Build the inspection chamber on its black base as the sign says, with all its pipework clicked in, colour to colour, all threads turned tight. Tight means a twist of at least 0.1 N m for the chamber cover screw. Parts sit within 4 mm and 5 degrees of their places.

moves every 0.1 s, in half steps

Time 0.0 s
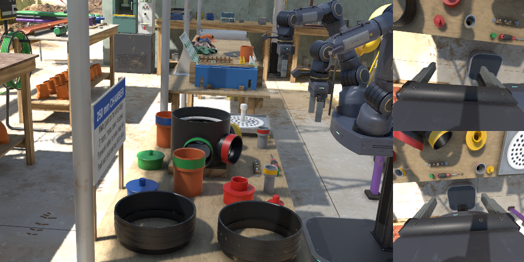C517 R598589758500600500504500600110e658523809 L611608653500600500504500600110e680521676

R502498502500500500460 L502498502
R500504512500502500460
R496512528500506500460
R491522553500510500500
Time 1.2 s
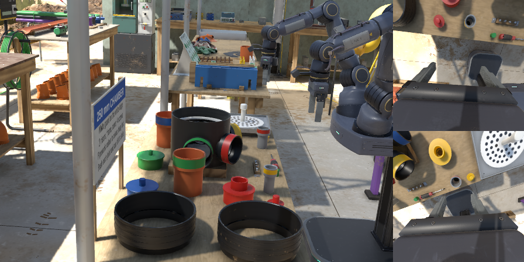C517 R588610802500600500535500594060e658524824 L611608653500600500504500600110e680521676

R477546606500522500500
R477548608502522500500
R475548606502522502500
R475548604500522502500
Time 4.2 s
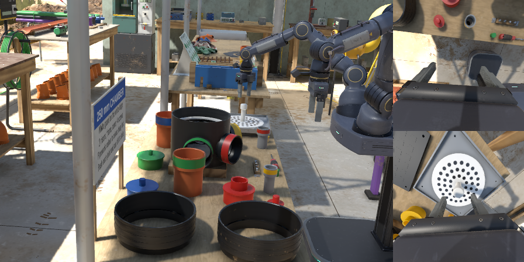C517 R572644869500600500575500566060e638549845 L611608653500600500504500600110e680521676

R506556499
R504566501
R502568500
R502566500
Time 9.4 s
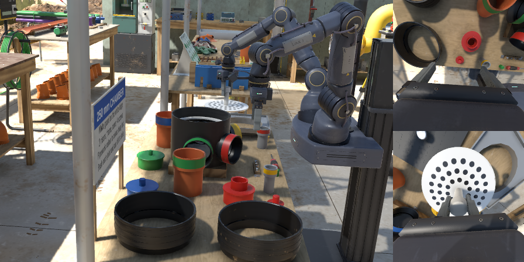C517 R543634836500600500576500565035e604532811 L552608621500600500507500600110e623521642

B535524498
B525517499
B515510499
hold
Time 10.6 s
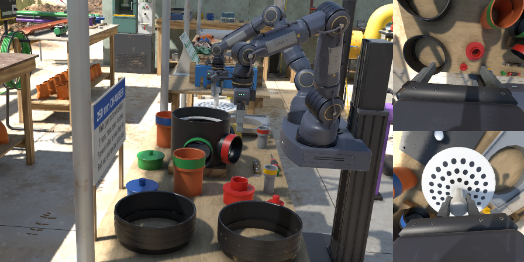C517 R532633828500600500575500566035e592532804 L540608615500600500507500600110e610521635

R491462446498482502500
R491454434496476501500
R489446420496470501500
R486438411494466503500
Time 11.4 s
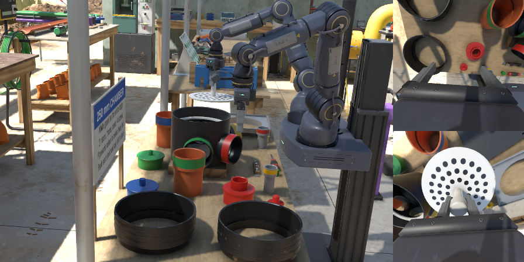C517 R526613796499600494544506590035e599525796 L540608614500600500507500600110e610521635

R482462397498470502500
R481468392500470502500
R480478394500472502500
R480486394502474502500
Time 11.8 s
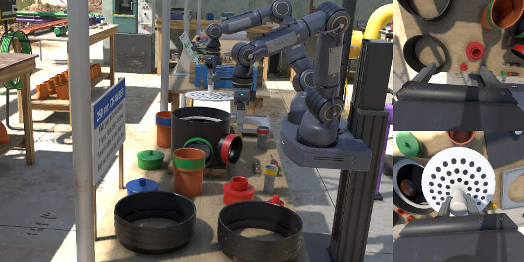C517 R521607772500600493522506597035e596524791 L540608614500600500507500600110e610521635

R481496392502476500500
R481500392504478501500
R480504396504480501500
R478504394504478501500
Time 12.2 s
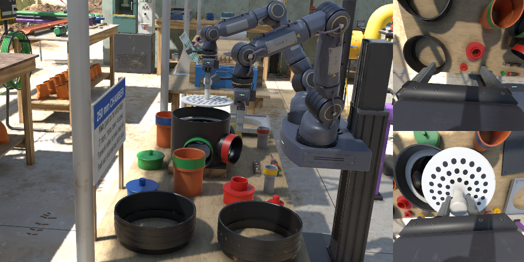C517 R517608750500600497506503600035e588526782 L540608614500600500507500600110e610521635

R478504394504478501500
R480504400504480501500
R484504413502484502500
R488504430502486500500
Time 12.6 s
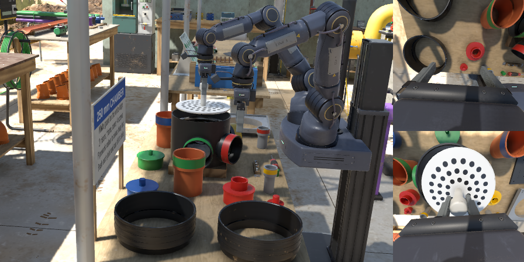C517 R512609730500600499493501600035e579531771 L540608614500600500507500600110e610521635

R494506457502490500500
R497508475
R499504492
hold
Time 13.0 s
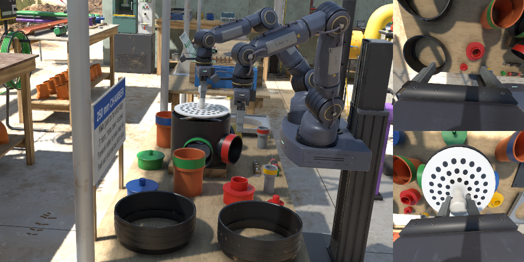C517 R511611725500600500489500599035e576533766 L540608614500600500507500600110e610521635

R502498500
hold
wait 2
R501496504
hold
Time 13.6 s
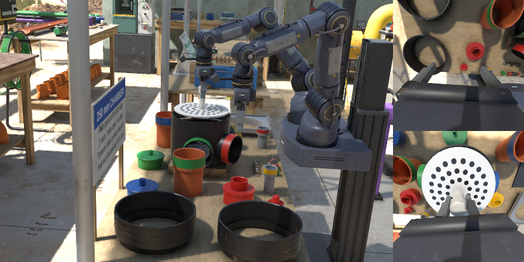C517 R511611725500600500489500599035e576533766 L540608614500600500507500600110e610521635

hold
hold
R504496503
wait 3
R500506502
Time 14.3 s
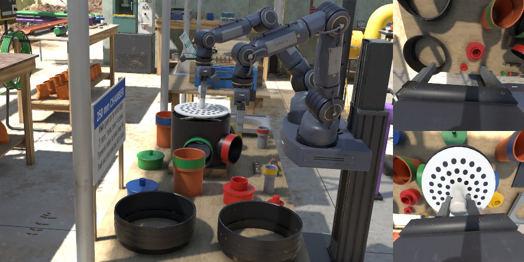C517 R511611726500600500489500599035e576533766 L540608614500600500507500600110e610521635

R500516502
R499520504500498502500
R501518504
R502516502
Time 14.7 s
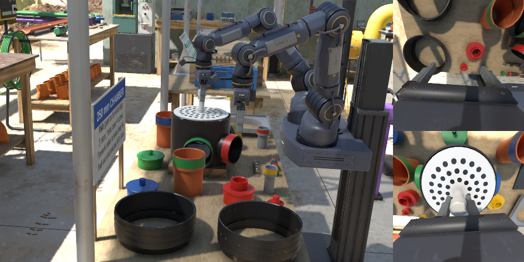C517 R511615726499600500488500599035e575534766 L540608614500600500507500600110e610521635

R502514502
R502508502
hold
hold
hold
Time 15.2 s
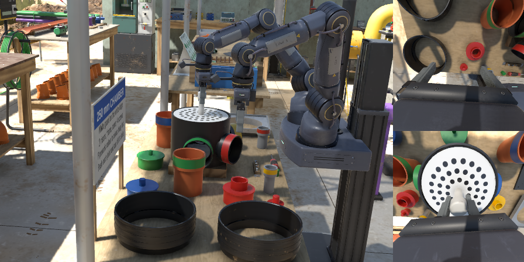C517 R511617726500600500488500599035e574534766 L540608614500600500507500600110e610521635

R502508500
R502522500
R504532503
R502532502
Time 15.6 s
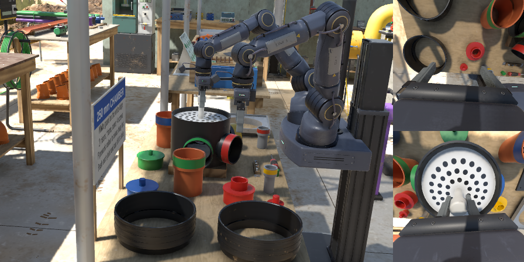C517 R511622726499600500488500599035e573535766 L540608614500600500507500600110e610521635

R502528502
R502520500
R502508502
R502502502
hold
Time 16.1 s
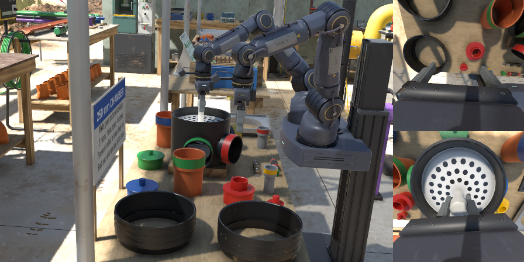C517 R511626726500600500488500599035e572537766 L540608614500600500507500600110e610521635

hold
R502502502500500500519
hold
hold
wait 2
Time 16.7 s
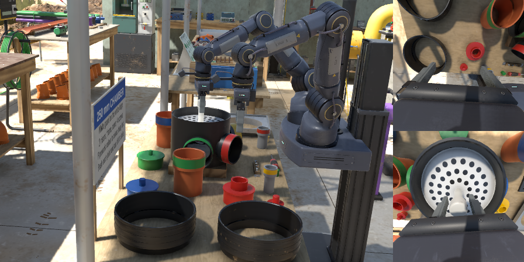C517 R511626726500600500488500599054e572537765 L540608614500600500507500600110e610521635

hold
R504498501
hold
hold
hold
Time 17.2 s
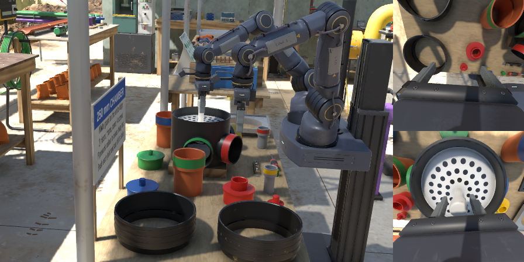C517 R511626726500600500488500599054e572537765 L540608614500600500507500600110e610521635

R502482502 L501502494500494500460
R502464502 L498506486500488498460
R502440500 L494516471502478498460
R502426500 L489524460502470498500
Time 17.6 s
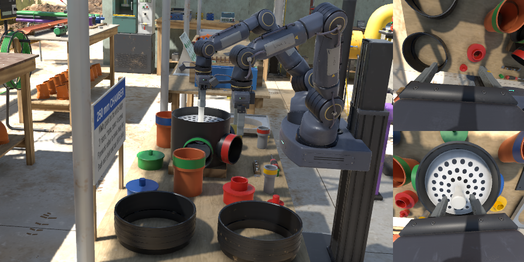C517 R511618726500600500488500599054e574535766 L539611610501600501496499600095e608522634

R502406502 L486536443503458496460
R502398502 L483542433503450496460
R502402502 L475548430503442496468
R504418503 L469548435502440498500
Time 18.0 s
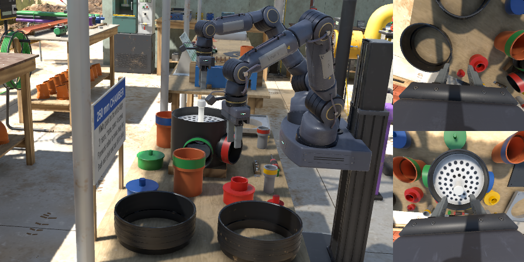C517 R511601726499600500488500599054e578531766 L535618598503600504466497594044e597527629

R504440503 L459548444500438498500
R502458502 L454546451498440500500
R502478502 L449544459496440499500
L447544462494440501500
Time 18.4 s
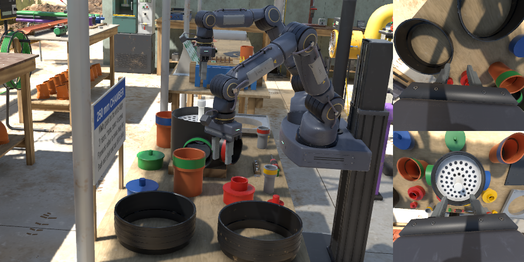C517 R511591726500600500488500599054e579531766 L524630586502600504425499566041e583537624

L442546464494438501500
L444544464496440501500
L450542465496444501500
L452540467496446501500
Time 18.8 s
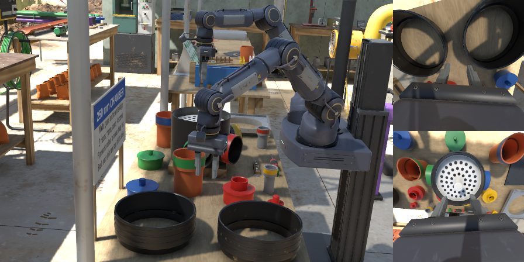C517 R511591726500600500488500599054e579531766 L513639578501600502405500530041e571549622

L461530474496456501500
L469524479496466501500
L480518485498478500500
L489514492498486500500
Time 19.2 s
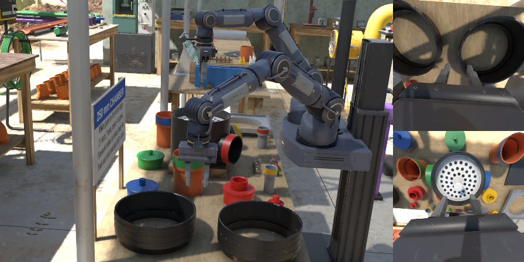C517 R511591726500600500488500599054e579531766 L506644574501600501400501509041e564558621

hold
hold
hold
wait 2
L504496503
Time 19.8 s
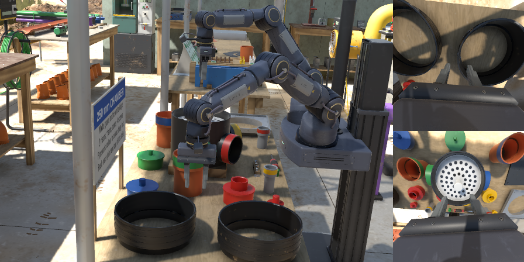C517 R511591726500600500488500599054e579531766 L506645574500600500400500507041e564560621

L504494503
hold
hold
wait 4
L502516502
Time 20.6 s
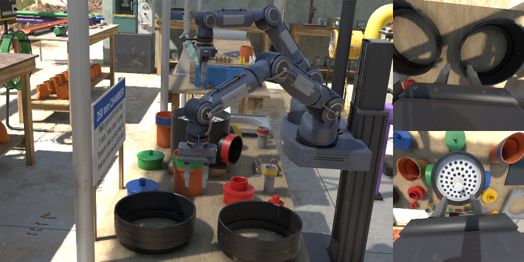C517 R511591726500600500488500599054e579531766 L506645574500600500400500507041e564559621

L502538500
L504564501502498500500
L502574500
L502578502
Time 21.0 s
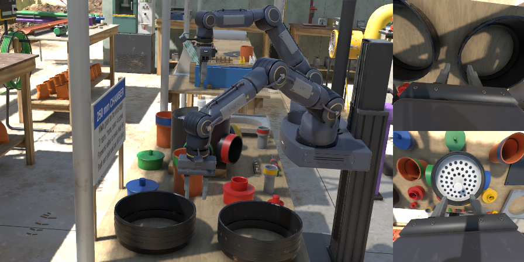C517 R511591726500600500488500599054e579531766 L506656574500600501400500506041e562565619

L502572502500500502500
L502568502
L502564502
L502550502
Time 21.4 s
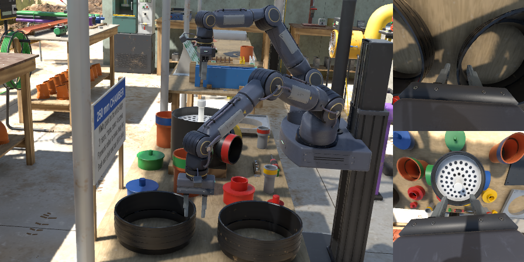C517 R511591726500600500488500599054e579531766 L506671574500600501400500506041e559573617

L502536500
L502518500
L502504502
hold
